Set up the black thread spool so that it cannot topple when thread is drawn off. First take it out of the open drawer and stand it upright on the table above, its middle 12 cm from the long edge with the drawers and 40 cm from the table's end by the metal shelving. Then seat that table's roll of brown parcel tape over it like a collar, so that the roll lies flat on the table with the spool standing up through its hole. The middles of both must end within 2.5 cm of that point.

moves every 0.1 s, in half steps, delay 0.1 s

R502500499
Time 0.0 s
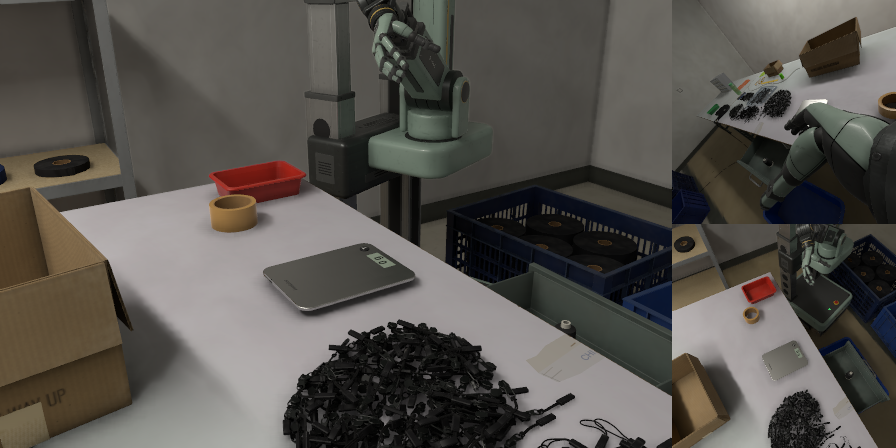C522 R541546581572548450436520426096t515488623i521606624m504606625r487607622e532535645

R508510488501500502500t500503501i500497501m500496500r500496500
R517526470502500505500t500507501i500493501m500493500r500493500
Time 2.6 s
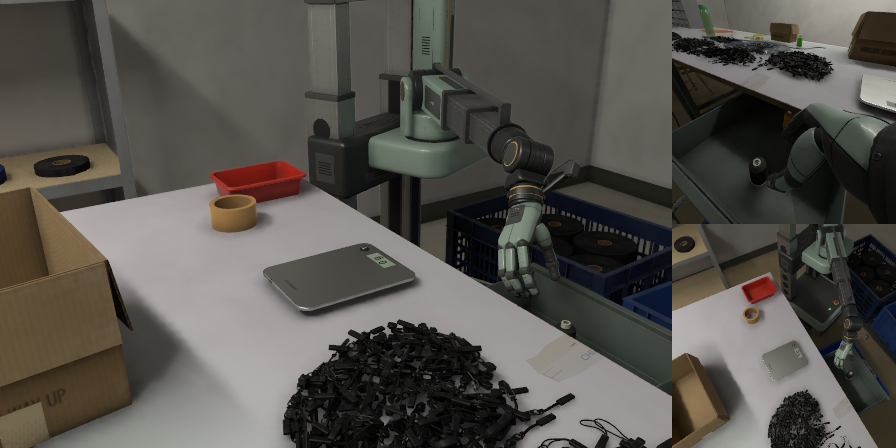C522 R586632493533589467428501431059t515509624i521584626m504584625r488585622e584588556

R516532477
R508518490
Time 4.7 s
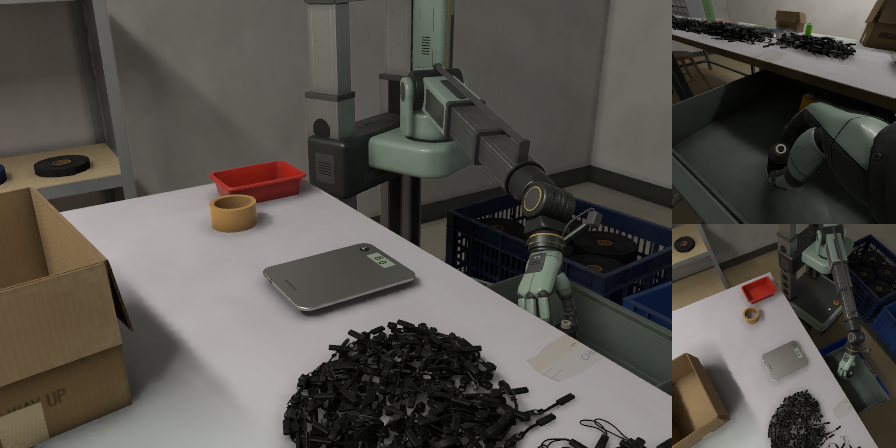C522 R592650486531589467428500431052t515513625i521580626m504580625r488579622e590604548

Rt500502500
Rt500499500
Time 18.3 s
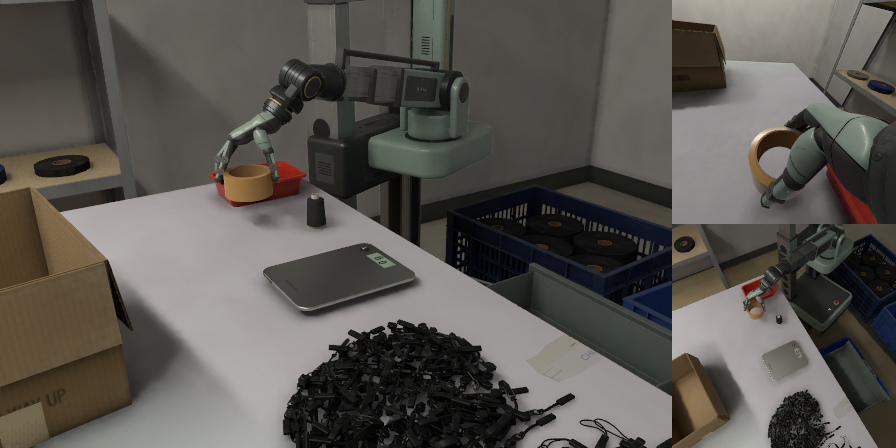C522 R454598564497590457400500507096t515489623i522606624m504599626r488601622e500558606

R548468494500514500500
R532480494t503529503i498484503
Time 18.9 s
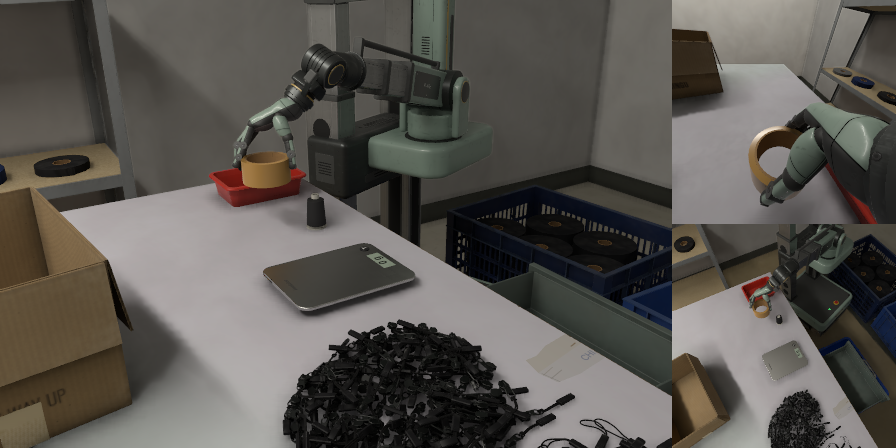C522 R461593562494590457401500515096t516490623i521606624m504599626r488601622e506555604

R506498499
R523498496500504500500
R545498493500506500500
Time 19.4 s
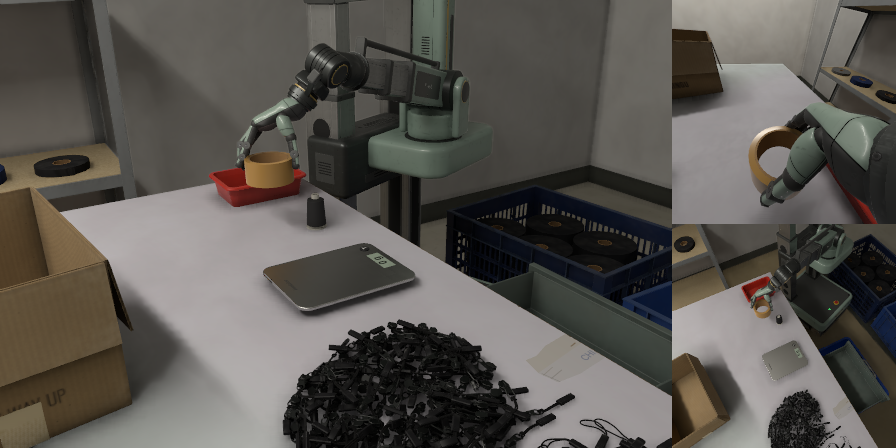C522 R466593562493590458401500517096t516490623i521606624m504599626r488601622e511555602

R601498485500516500500
R599504486500514500500
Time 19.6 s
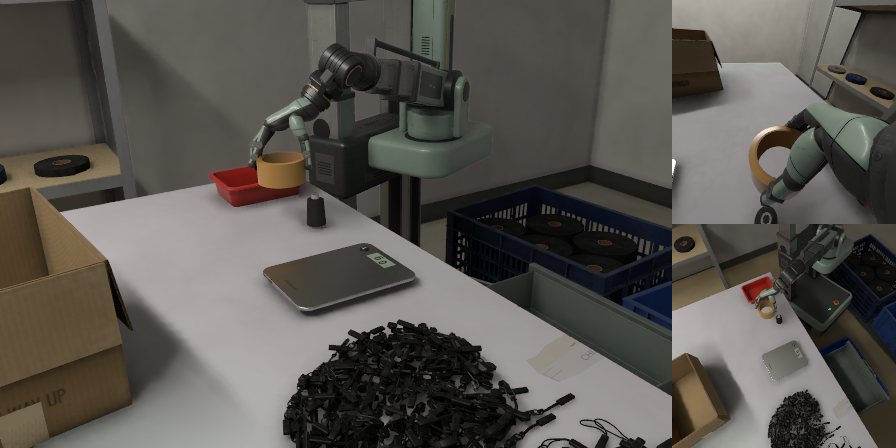C522 R474593560491590458402500522096t516490623i521606624m504599626r488601622e519555600

R576518489500510500500
R549534493500506500500
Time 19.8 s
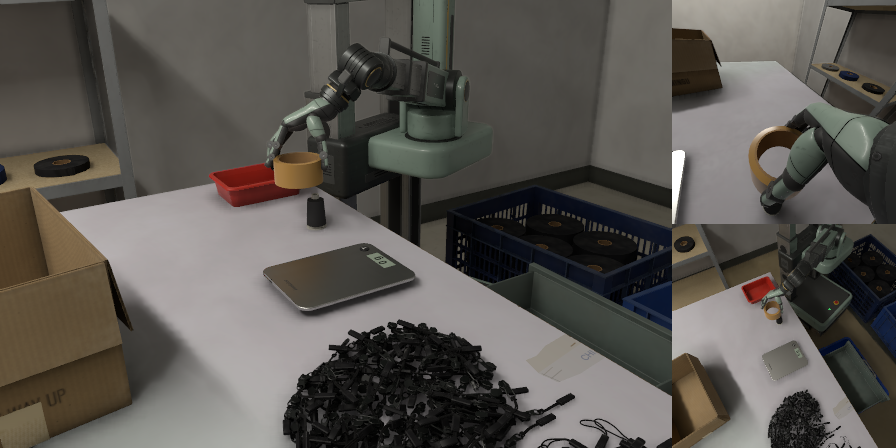C522 R482593559488590458403500526096t516490623i521606624m504599626r488601622e526556598

R523546496
R510552498
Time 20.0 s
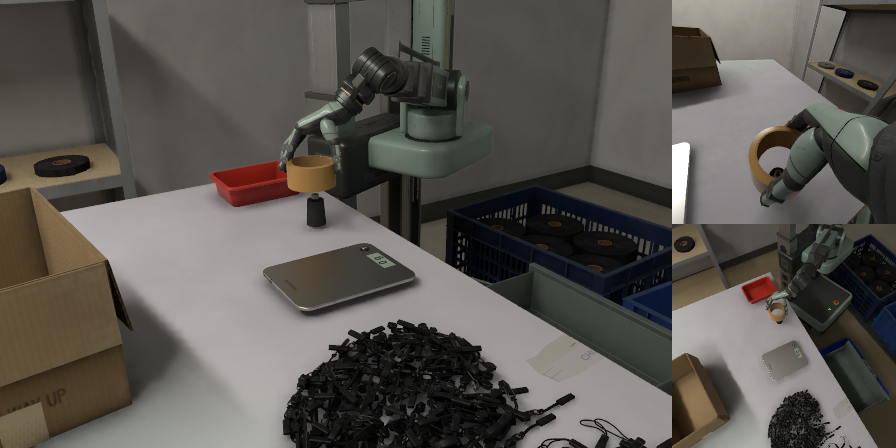C522 R486597559488590459404500528096t516490623i521606624m504599626r488601622e528559598

R504558498
R502564499t499527503i499484503
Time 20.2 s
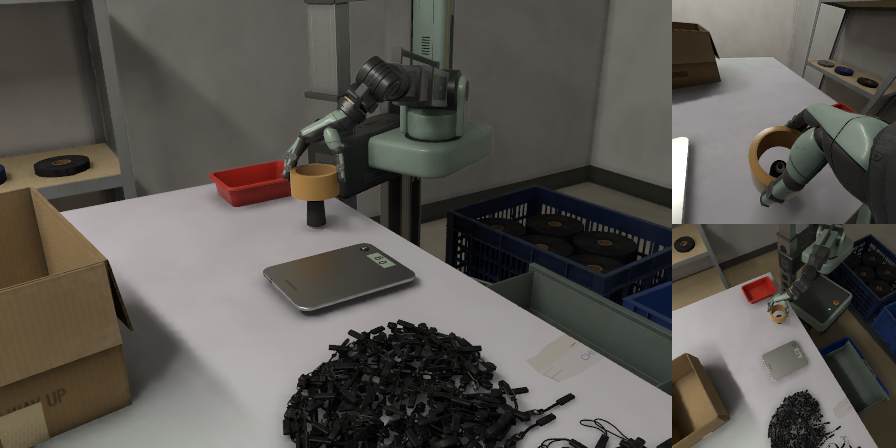C522 R486602558488590459404500528096t516490623i521606624m504599626r488601622e529564598

R502562499
R502558499
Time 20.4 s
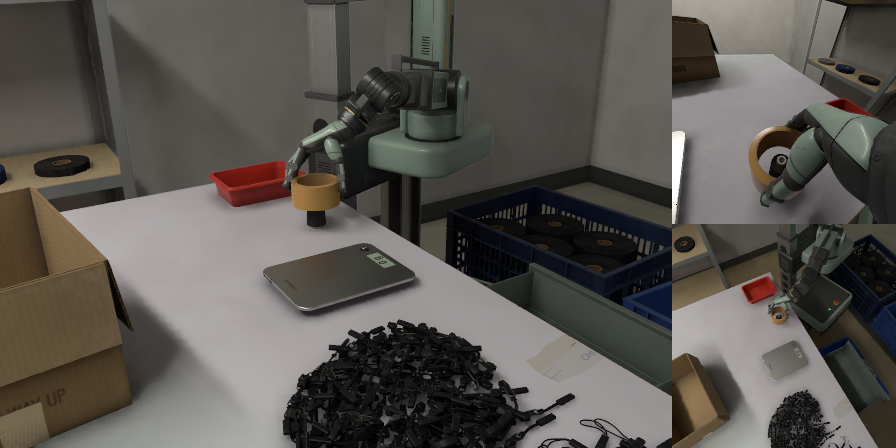C522 R486606558488590458404500528096t515490623i521606624m504599626r488601622e529566598

R502548499
R500538500
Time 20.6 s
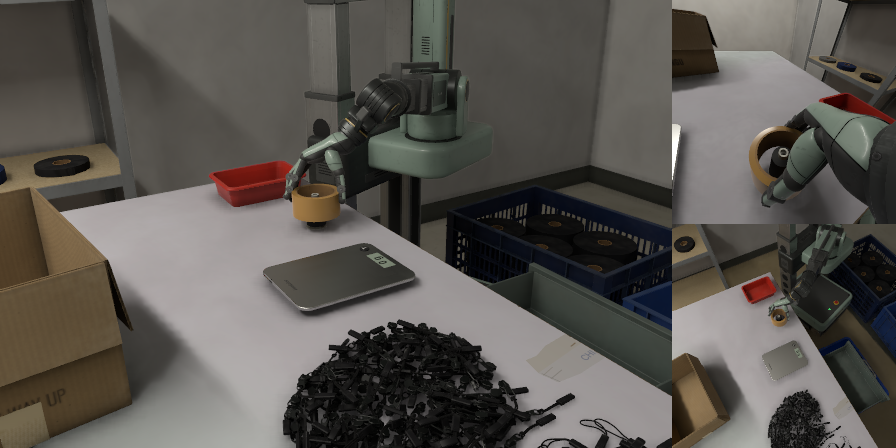C522 R486612558488590458404500528096t514490623i521606624m504599626r488601622e529572598

R500528500
R501520502
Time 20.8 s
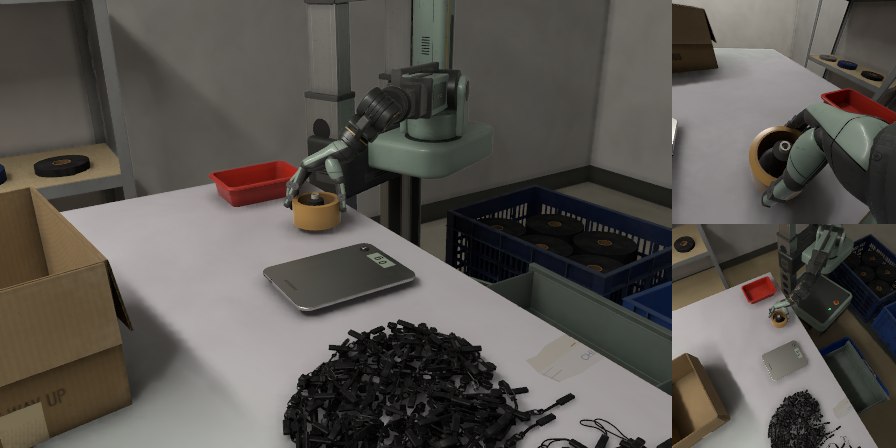C522 R486616558488590458404500528096t514490623i521606624m504599626r488601622e529575598

R503512501t502527503
hold
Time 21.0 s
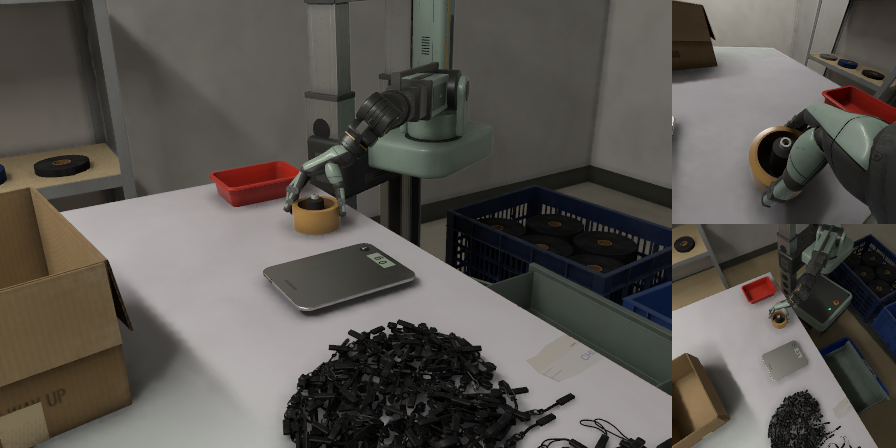C522 R486618558488590458404500528096t514490623i522606624m504599626r488601622e529576598

hold
Rt500520503i498490503m500496500
Rt500507501i499496501m500499500
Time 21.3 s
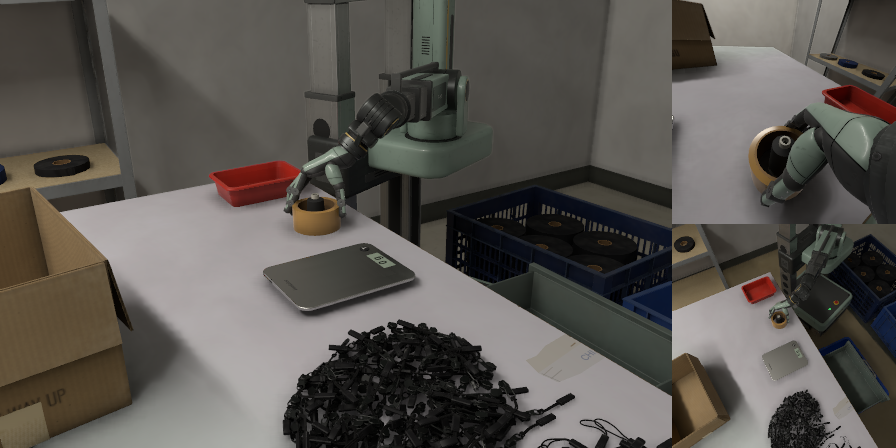C522 R486618558488590458404500528096t515490623i522606624m504600626r488601622e529576598

Rt500499500i500501500m500500501
Rm500500501r500501500
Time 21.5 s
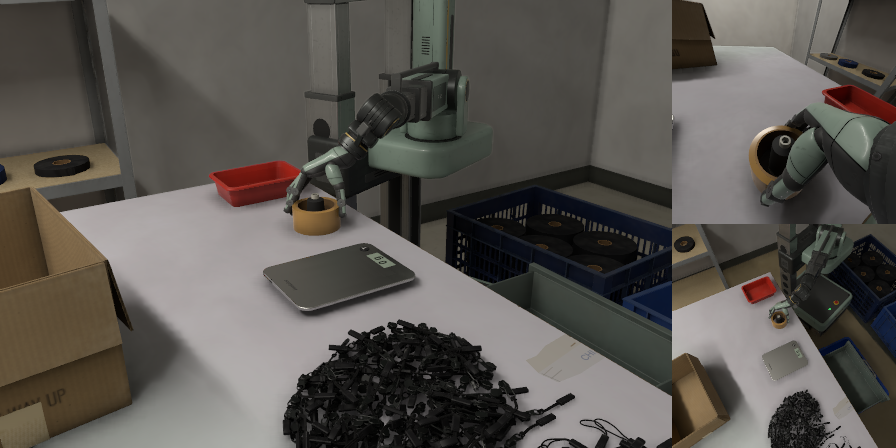C522 R486618559488590458404500528096t516490623i522608623m504601626r488601622e529576598

Rt499499500i500501500m500501500r500502500
Rt499501501r500502500
Rt499499500i500503499m500503500r500504500
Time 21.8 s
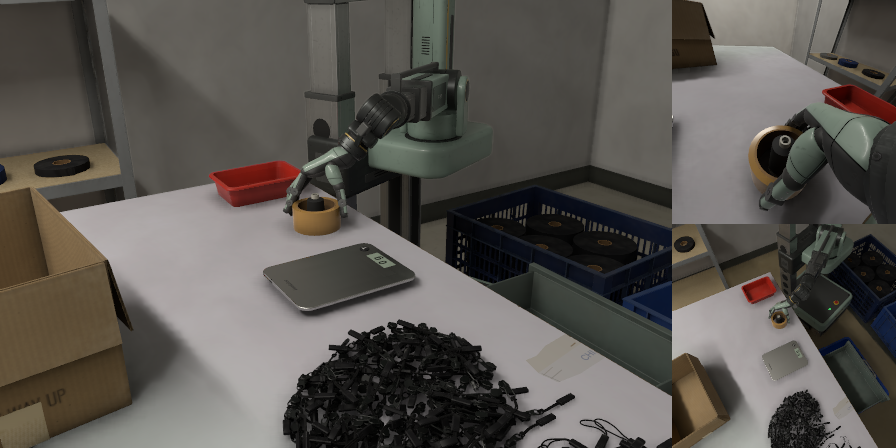C522 R486618558488590458404500528096t516486622i522608623m504602626r488603622e529576598

Rt499496499i500505497m500507499r500507498
Rt499497498i499505497m500507498
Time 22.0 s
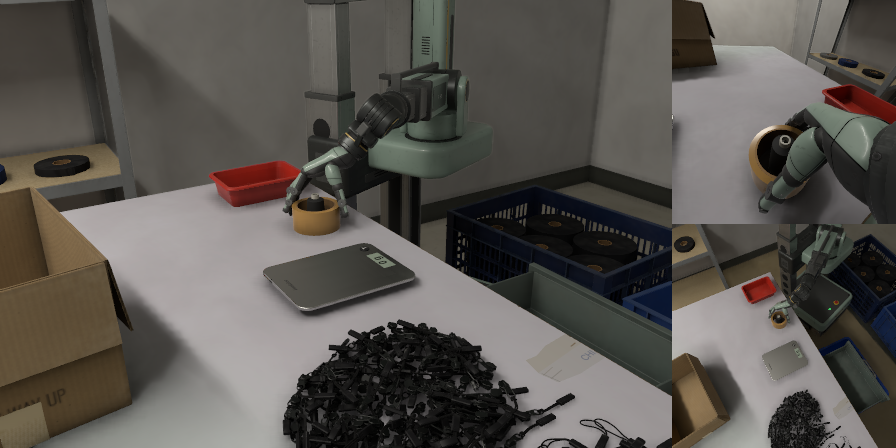C522 R486618558488590458404500528096t516484622i522611622m504605626r488606622e529576598

Ri499503498
Rt499500499i499504497
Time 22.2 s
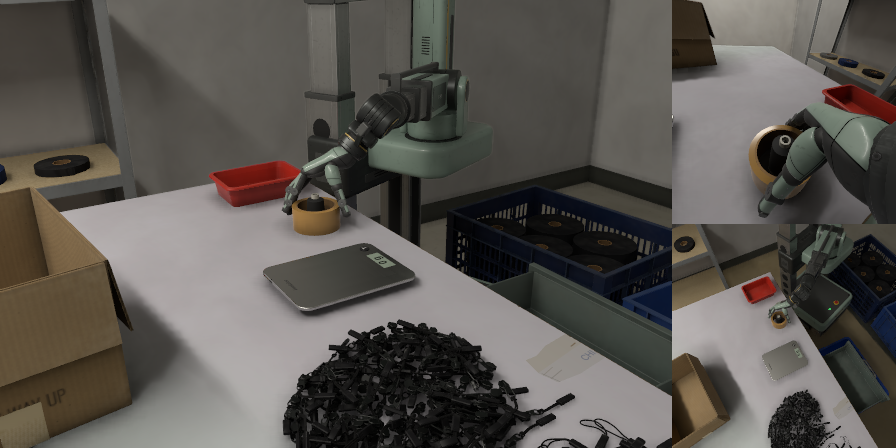C522 R486618559488590458404500528096t516481620i521611622m504609624r488609620e529576598

Rt498501500i500504496r500501500
Rt498502499i500505495
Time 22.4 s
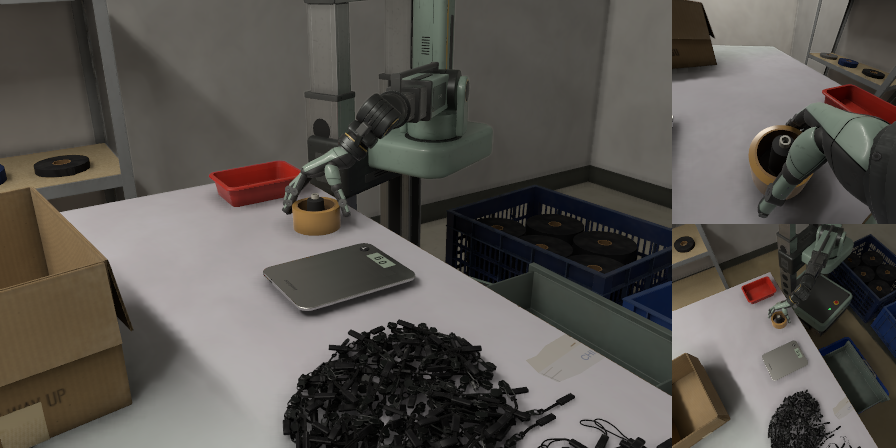C522 R486618558488590458404500528096t515483621i521612621m504609624r488610620e529576598

Rt500502500i500501498
R502494499t501498499i500502499m500503498r500503498
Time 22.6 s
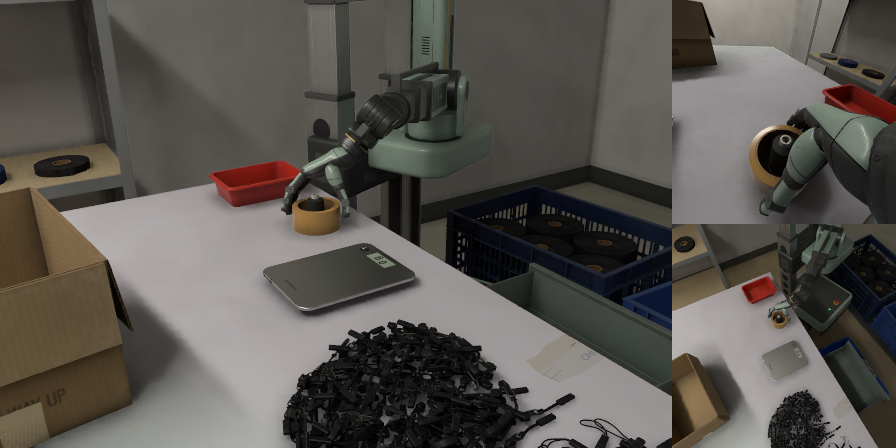C522 R486618558488590459404500528096t514484620i521614618m504609624r488610620e529576598

R502472499t501495497i500504498m500506496r500506496
R502444504t500495498i500502499
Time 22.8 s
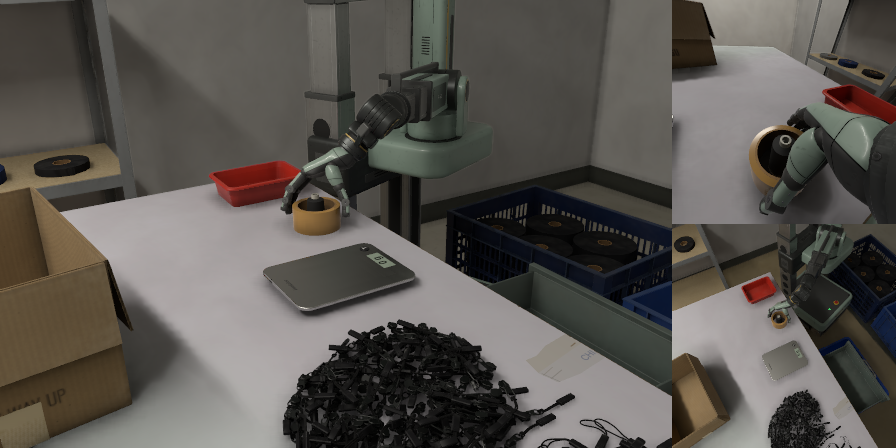C522 R486618558488590459404500528096t515483620i521615619m504611623r488612619e529576598

R505412511
R506394519i500498501
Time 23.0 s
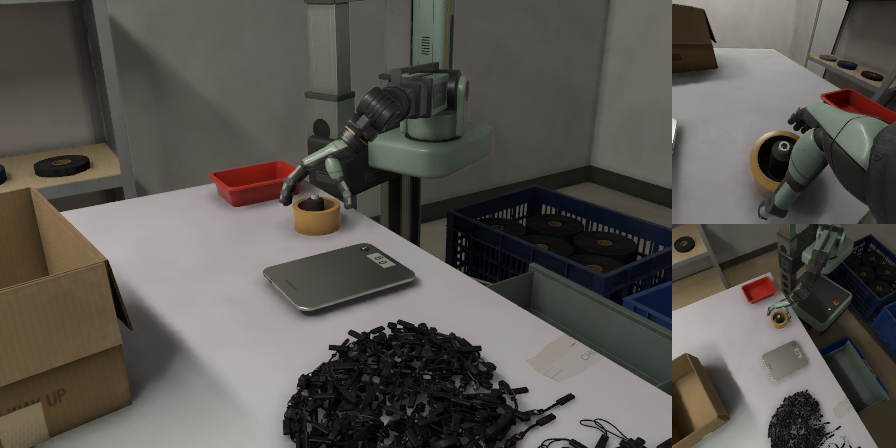C522 R486610559488590458404500528096t515479618i521617618m504615620r488616616e529570599

R511392528
R510400533
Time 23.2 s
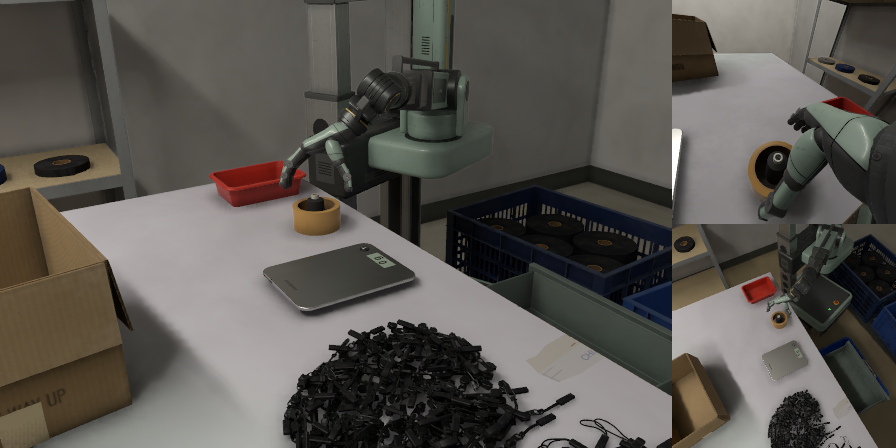C522 R487601561488590459404500528096t515479618i521615618m504615620r488616616e529562601

R510416533
R509432529
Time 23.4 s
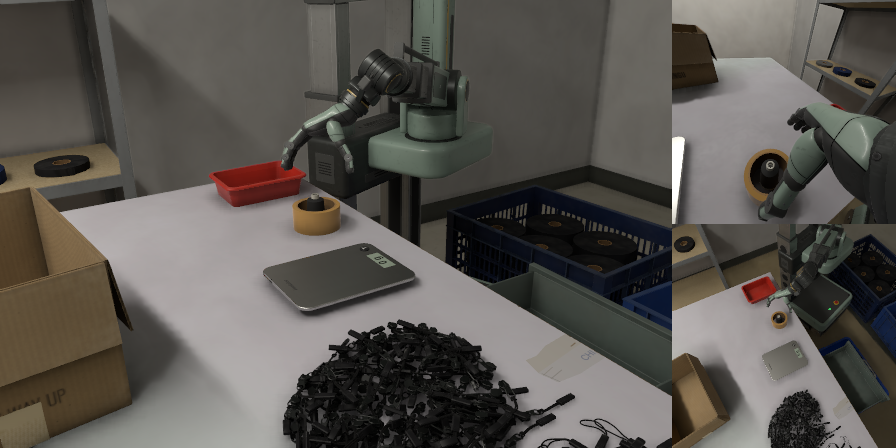C522 R488593564488590459404500528096t515479618i521615618m504615620r488616616e530555603

R506458519
hold
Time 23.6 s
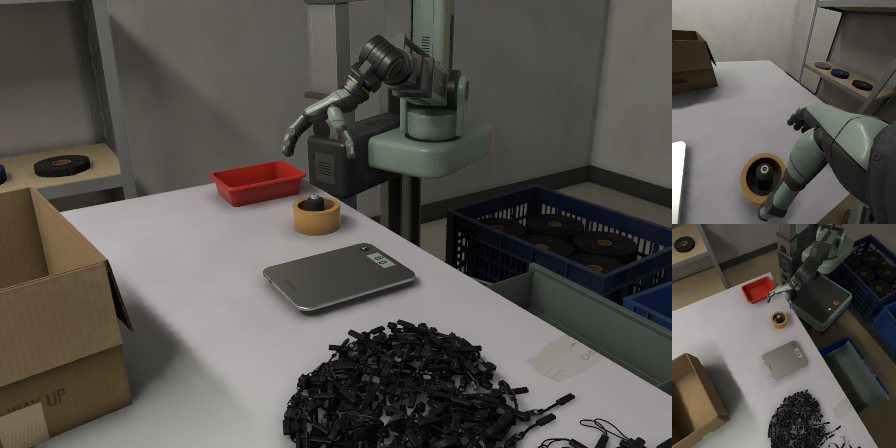C522 R489588566488590458404500528096t515479618i521615618m504615620r488616616e531552605

hold
hold
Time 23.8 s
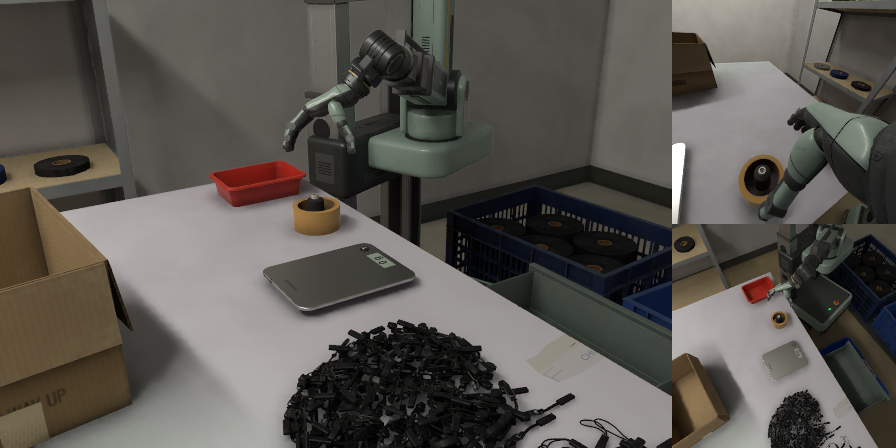C522 R489588567488590458404500528096t515479618i521615618m504615620r488616616e531551605

hold
hold
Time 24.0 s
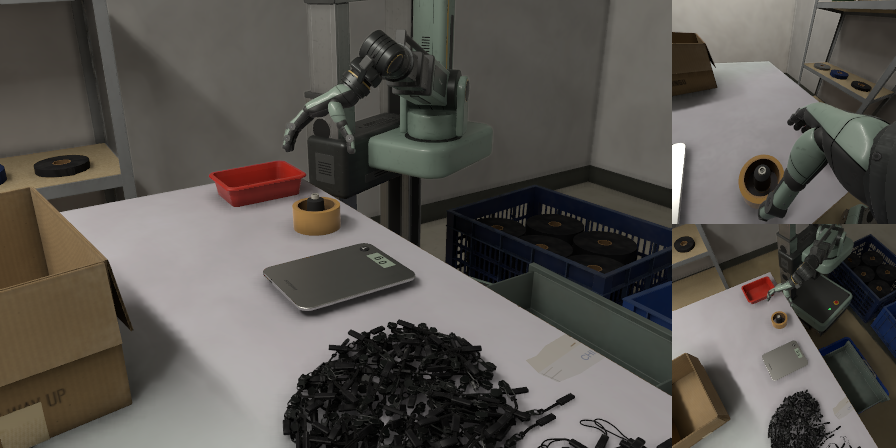C522 R489588567488590459404500528096t515479618i521615618m504615620r488616616e531551605

hold
hold
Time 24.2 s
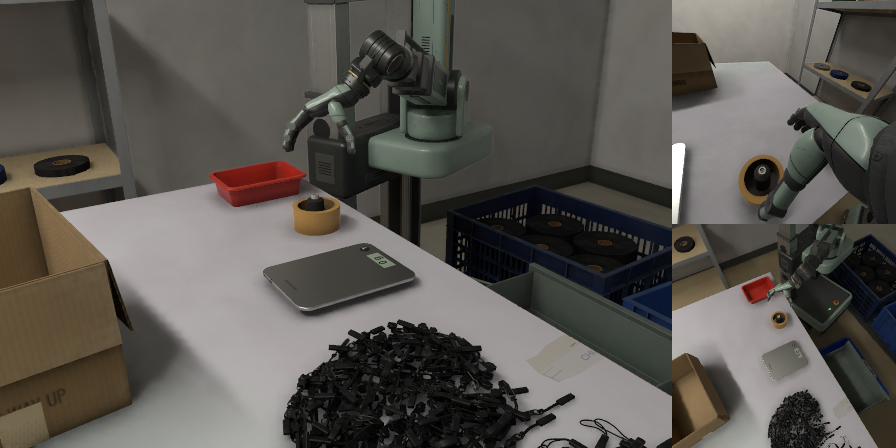C522 R489588567488590459404500528096t515479618i521615618m504615620r488616616e531551605

R502498499
hold
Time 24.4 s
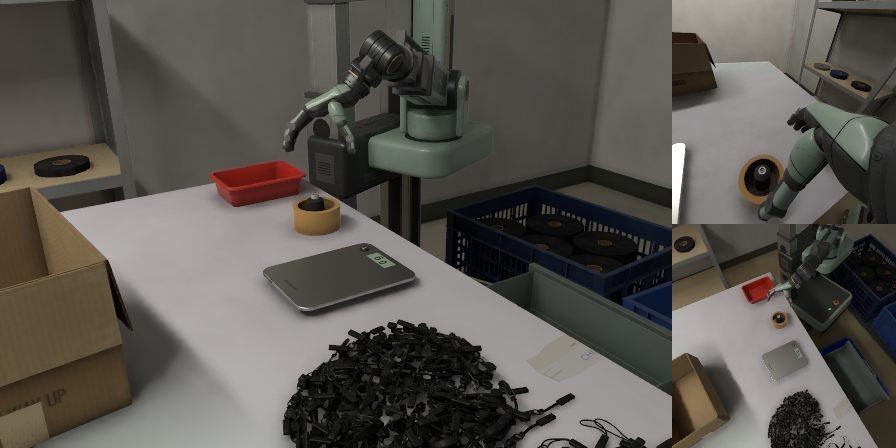C522 R489588567488590459404500528096t515479618i521615618m504615620r488616616e531551605

done
